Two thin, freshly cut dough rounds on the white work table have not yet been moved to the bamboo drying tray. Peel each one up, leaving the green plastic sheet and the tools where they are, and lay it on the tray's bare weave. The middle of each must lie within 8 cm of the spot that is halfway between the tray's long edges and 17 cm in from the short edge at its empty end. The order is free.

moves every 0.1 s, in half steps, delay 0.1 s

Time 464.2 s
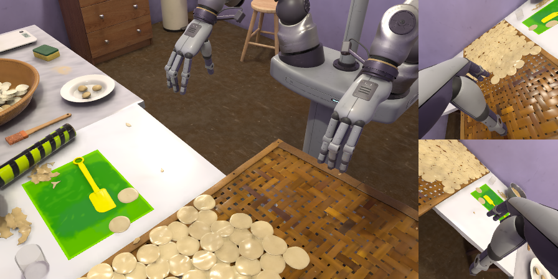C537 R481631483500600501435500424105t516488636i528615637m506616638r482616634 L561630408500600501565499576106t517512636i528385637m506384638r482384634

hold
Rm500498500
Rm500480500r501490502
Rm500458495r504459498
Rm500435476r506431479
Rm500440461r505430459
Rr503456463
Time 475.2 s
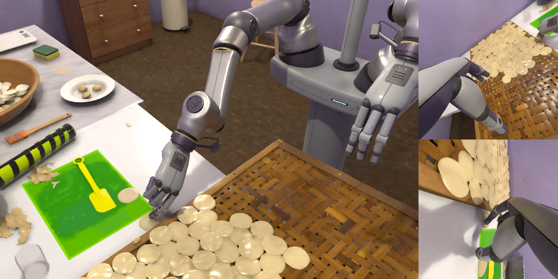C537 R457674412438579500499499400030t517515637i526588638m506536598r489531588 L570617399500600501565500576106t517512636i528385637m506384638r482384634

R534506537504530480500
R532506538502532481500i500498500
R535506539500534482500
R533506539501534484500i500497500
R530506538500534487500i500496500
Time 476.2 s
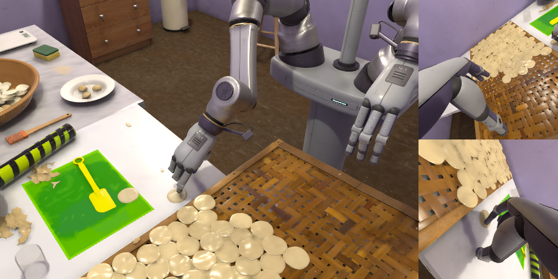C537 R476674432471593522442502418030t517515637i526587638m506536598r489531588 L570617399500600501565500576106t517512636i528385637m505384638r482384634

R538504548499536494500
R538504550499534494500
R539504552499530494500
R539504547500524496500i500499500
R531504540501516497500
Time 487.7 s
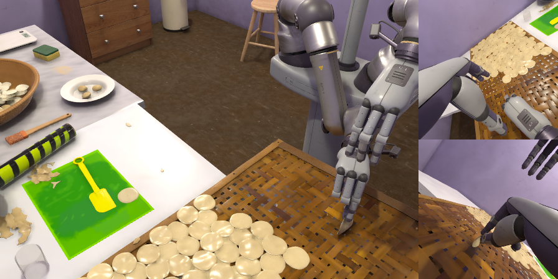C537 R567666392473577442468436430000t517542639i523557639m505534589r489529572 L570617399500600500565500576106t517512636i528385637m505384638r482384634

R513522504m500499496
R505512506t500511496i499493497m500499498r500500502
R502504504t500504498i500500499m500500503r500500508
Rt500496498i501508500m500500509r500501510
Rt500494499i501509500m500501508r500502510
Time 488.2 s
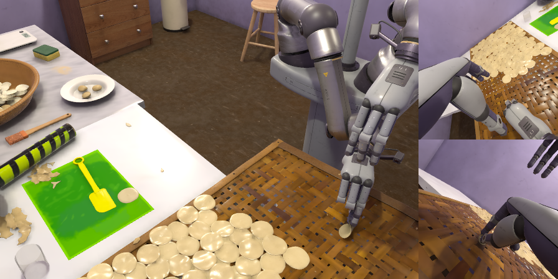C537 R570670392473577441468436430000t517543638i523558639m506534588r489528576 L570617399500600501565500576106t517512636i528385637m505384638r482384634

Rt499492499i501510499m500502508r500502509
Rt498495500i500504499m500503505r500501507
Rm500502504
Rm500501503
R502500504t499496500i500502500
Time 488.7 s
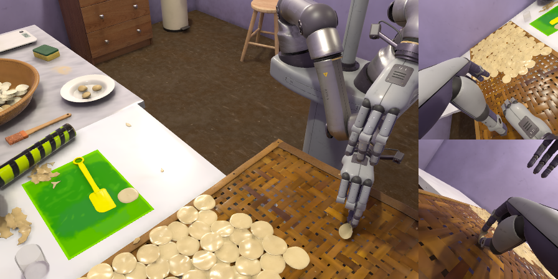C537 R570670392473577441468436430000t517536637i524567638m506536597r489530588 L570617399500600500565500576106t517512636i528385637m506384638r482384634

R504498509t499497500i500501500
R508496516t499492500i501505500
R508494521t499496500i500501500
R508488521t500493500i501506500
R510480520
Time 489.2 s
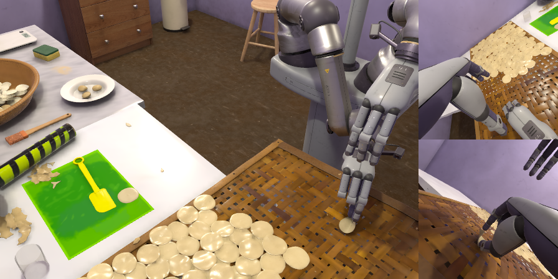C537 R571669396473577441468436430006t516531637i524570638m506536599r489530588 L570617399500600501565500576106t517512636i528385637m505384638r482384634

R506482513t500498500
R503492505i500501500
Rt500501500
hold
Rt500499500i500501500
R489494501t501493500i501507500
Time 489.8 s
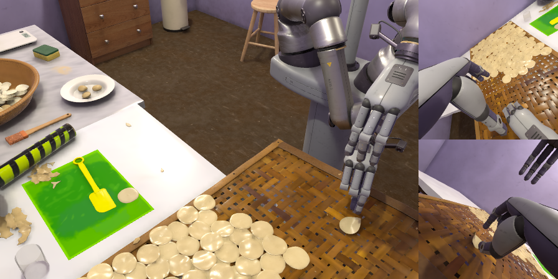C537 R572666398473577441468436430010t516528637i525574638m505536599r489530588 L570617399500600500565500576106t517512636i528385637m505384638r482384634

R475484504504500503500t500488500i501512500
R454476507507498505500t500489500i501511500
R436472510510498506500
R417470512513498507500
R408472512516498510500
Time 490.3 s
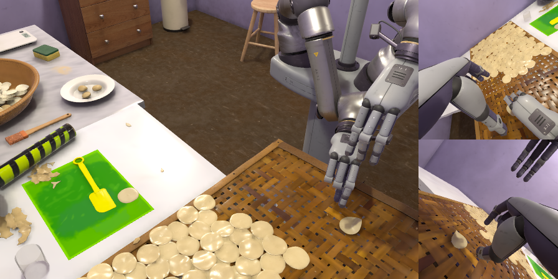C537 R561661400471579445471438427028t516516637i526586638m505536599r489530588 L570617399500600501565500576106t517512636i528385637m506384638r482384634

R398476515517498512500
R395478514517498512500
R395482514519496511500
R395486514520496513500
R395488514521498514500
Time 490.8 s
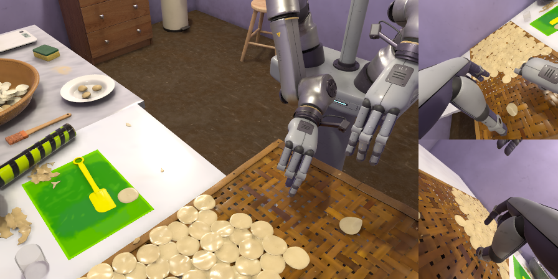C537 R533655405464583458479449416029t516516637i526586638m505536599r489530588 L570617399500600501565500576106t517512636i528385637m506384638r482384634

R397490513521498514500
R395492514520498513500
R395496514520496513500
R394496512521496514500
R396500512521498514500
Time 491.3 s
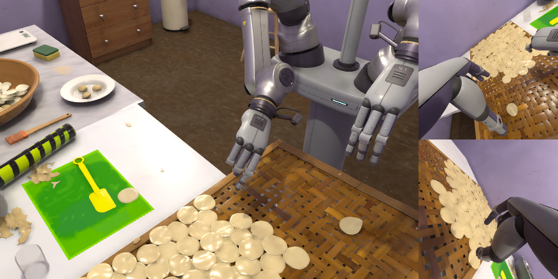C537 R501653410453584475488466407029t516516637i526586638m506536599r489530588 L570617399500600500565500576106t517512636i528385637m505384638r482384634

R394504512521498514500
R394508512521496514500
R394510512519496515500
R396514512519498515500
R398518511518498513500
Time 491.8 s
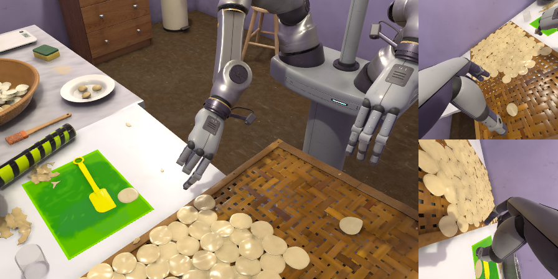C537 R472655415443581489494483402029t516516637i526586638m505536599r489530588 L570617399500600500565500576106t517512636i528385637m505384638r482384634

R396524512518496513500
R396528512518496513500
R400536510516498514500
R413540510513498512500
R428542509508498507500
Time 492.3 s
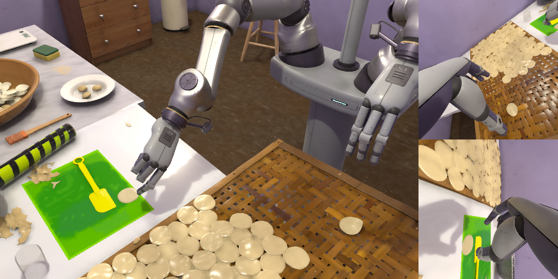C537 R445664419435576500498498400029t516516637i526586638m506536599r489530588 L570617399500600500565500576106t517512636i528385637m506384638r482384634

R448536504504500504500
R465530502
R480520501
hold
hold
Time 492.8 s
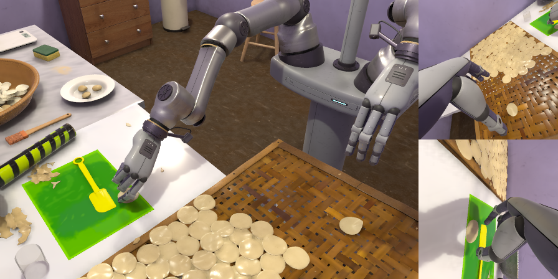C537 R436670420434575502498500400029t516516637i526586638m505536599r489530588 L570617399500600500565500576106t517512636i528385637m505384638r482384634

hold
hold
R502504499
R501512497
R501516497
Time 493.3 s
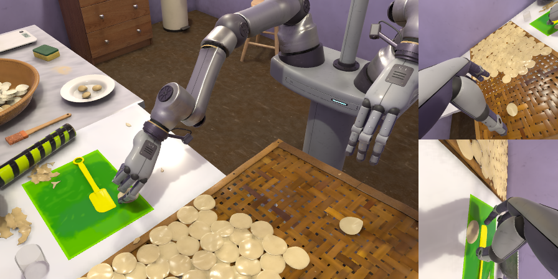C537 R437672420433575502498500400029t516516637i526586638m505536599r489530588 L570617399500600500565500576106t517512636i528385637m506384638r482384634

R502512499
hold
R500502500
hold
hold
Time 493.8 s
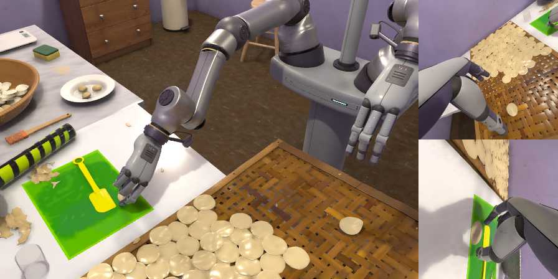C537 R437673420433575502498500400029t516516637i526586638m506536599r489530588 L570617399500600500565500576106t517512636i528385637m506384638r482384634

hold
R500502500
R500504500
R501504506
R504502516
R504502527
R506502535
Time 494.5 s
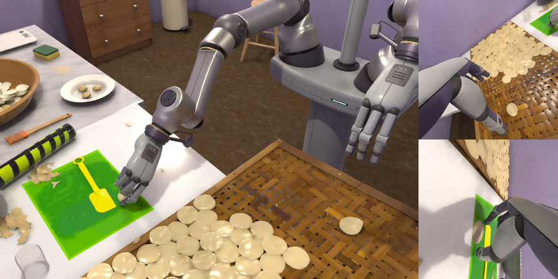C537 R437674421433574502498500400029t516516637i526587638m506536599r489530588 L570617399500600501565500576106t517512636i528385637m505384638r482384634

R507502537
R507502537
R509502536
R508502538
R505502529
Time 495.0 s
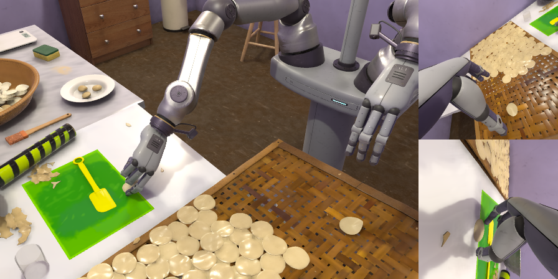C537 R439674431433574501498499400029t516516637i526587638m506536599r489530588 L570617399500600501565500576106t517512636i528385637m506384638r482384634

hold
R499502503
Ri500499501
hold
R499498498
R499494494
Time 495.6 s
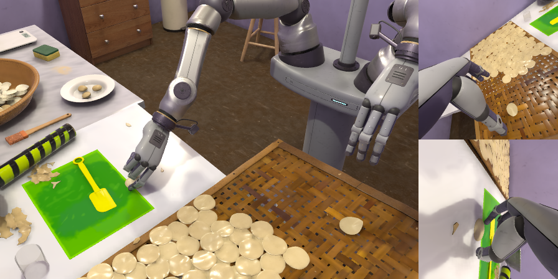C537 R440673434433574501498499400029t516516637i526587639m506536599r489530588 L570617399500600500565500576106t517512636i528385637m506384638r482384634

R501490502
R504490521i500500499
R501498533
R501508533
R503512523i500501500
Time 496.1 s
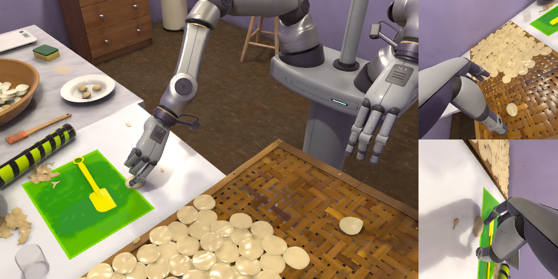C537 R440672437433574501498500400029t516516637i526586638m505536599r489530588 L570617399500600501565500576106t517512636i528385637m506384638r482384634

R501510511
R504508503
R511506499501504497500
R524506499500508496500
R538504499499514494500
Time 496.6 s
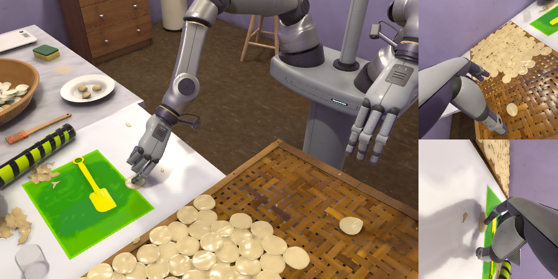C537 R441674440433575502496499400029t516516637i526587638m506536599r489530588 L570617399500600500565500576106t517512636i528385637m505384638r482384634

R547504499497520490500
R555504499496526488500
R561504501497530486500
R562502503496532484500
R563502505495534485500
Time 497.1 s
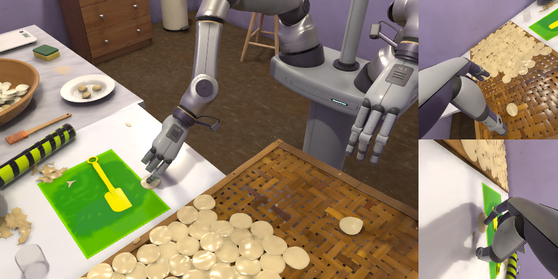C537 R454674440442580511477496403029t516516637i526587638m506536599r489530588 L570617399500600500565500576106t517512636i528385637m506384638r482384634

R561502505495534485500
R557502507497534486500
R554502509497534486500
R555502511495534485500
R553504512495532485500i500499500
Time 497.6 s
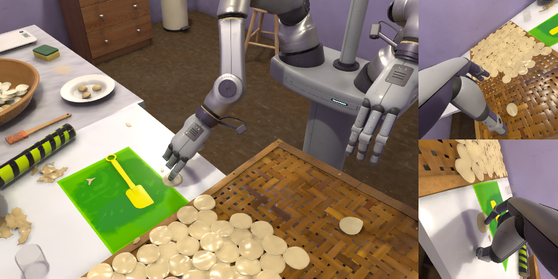C537 R470674442459588522447496415030t516516637i526588638m505536599r489530588 L570617399500600500565500576106t517512636i528385637m506384638r482384634

R552502514496532484500
R554502518496534484500i500498500
R551504522497532486500
R547504523496526488500i500497500
R539504521497520490500
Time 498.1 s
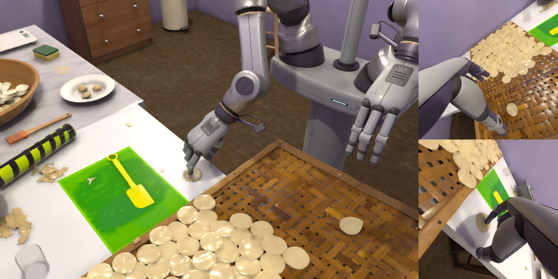C537 R485674446478594526424500436030t516516637i526588638m505536599r489530588 L570617399500600501565500576106t517512636i528385637m506384638r482384634

R529504517500516491500
R519504511501510493500i500497500
R508504507
hold
R500504500502500499500i500497500
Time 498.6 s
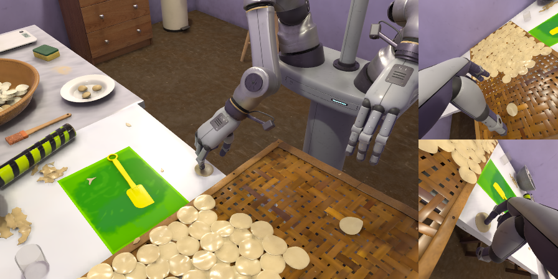C537 R492674450487596526416503445029t516516637i526587638m505536599r489530588 L570617399500600501565500576106t517512636i528385637m506384638r482384634

hold
hold
R505504506
R517506516
R521506519
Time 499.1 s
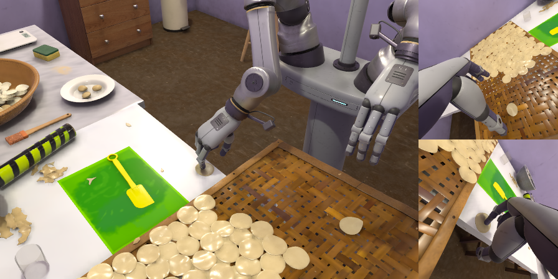C537 R492673450487596526416503446029t516516637i526586638m505536599r489530588 L570617399500600500565500576106t517512636i528385637m506384638r482384634

R516506514i500499500
R510500511496498502500
R506490508488498508500i500498500
R501482506480498514500t501503500i500497500m500500499r500500499
R500480504475496517500t501507499i500494499m500498496r500499496
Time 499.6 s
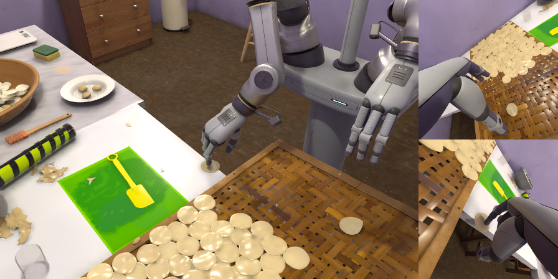C537 R496672453482596520417496445028t516516637i526585638m505536599r489530588 L570617399500600501565500576106t517512636i528385637m506384638r482384634

R499490503473494518500t500502500i500499500m500501500r500501500
R497502504471496519500t500502500i500497500m500500501r500500501
R499510503471496519500t500504500i500495500m500499497r500500497
R498512501471496519500t500501500i500499500m500500501r500500501
R498516501471496519500t500505499i500495499m500499498r500500498
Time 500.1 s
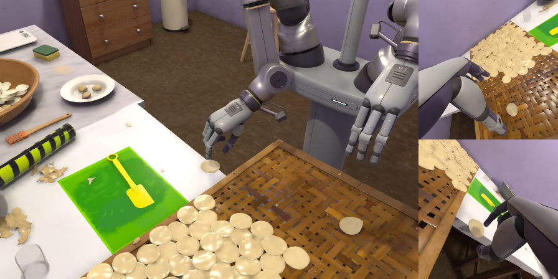C537 R495671453466594497421470446021t517520637i525580638m505536597r489530587 L570617399500600501565500576106t517512636i528385637m506384638r482384634

R496522502471496519500t499501500i500501500m500501503r500501503
R496524500471496519500t500501500i500498500m500501501r500500501
R496526500471496519500t500504500i500496500m500500498r500499498
R496520493478496518500t500499500i500501500m500501501r500500501
R496512484487498513500t500503500i500498500m500500499r500500499
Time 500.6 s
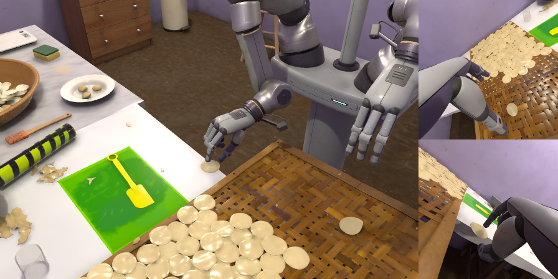C537 R494676452451582471431443455016t517523636i525577638m505536597r489530587 L570617399500600500565500576106t517512636i528385637m506384638r482384634

R495504480492500511500t500501501m500501502r500501502
R496502484494500510500t500501500i500499500m500500501
R498500487495500507500t500505499i500495499m500499498r500499498
Rt500501500i500501500m500500501r500500501
Rt500504500i500497500m500499499r500499499
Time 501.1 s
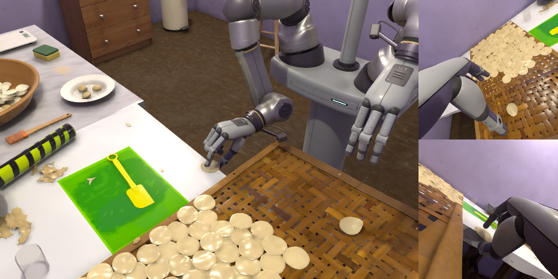C537 R493677448443574464438432460011t517527636i525574637m506536597r489530587 L570617399500600500565500576106t517512636i528385637m505384638r482384634

Rt499499501i500502501m500501502r500501502
Rt500502500i500498500m500500499r500501500
R497502499t500498500i500502500m500501501r500501501
R494502496t500499500i500501500
R493500495
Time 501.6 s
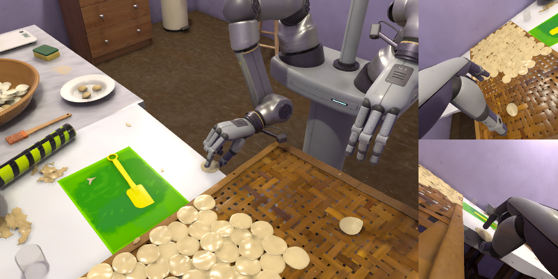C537 R492677448443574464438432460011t517528637i525574638m505536598r489531588 L570617399500600500565500576106t517512636i528385637m505384638r482384634

R493500495
R493500495
R492500493
R492500493
R501500502
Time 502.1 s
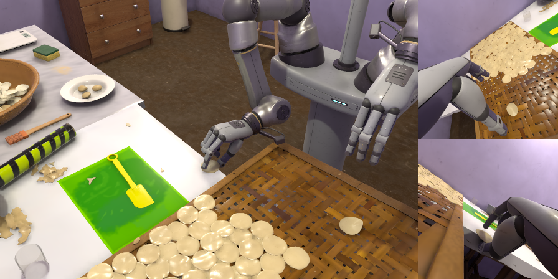C537 R490677446443574464438433460015t516525637i525575638m506537598r489531588 L570617399500600500565500576106t517512636i528385637m506384638r482384634

hold
Rt501503500
Rt501502500
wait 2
R504498504
R508498507
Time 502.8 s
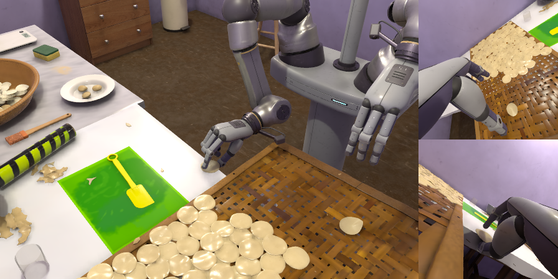C537 R491677447443574464438432460013t517526637i525575638m505537598r489531588 L570617399500600500565500576106t517512636i528385637m506384638r482384634

R507494505
R503490501t500499500
R502486499
R502488499t500503500i500498500
R503490501t500505500i500496500
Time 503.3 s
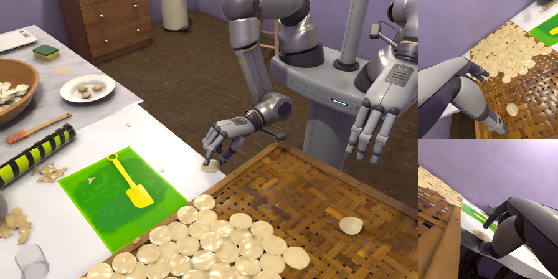C537 R492675447443574464438432460012t517527637i525575638m505537598r489531588 L570617399500600501565500576106t517512636i528385637m506384638r482384634

R501490502
R500492500t500505500i500496500
R500494500t500504500i500496500
R500496500t500504500i500496500
R500496500t500504500i500496500
